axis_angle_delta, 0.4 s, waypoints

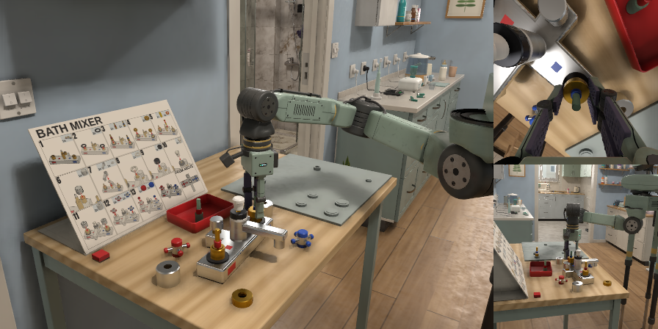R 674 43 73, 0 0 -100, 64 -77 0, 37. Base. Camera 366 866 495, 35 -87 -34, -93 -38 0

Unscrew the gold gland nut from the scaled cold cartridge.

position: 0.0 0.0 0.1; rotation: 0.29 -0.86 0.41 0.5; gripper: 5.1
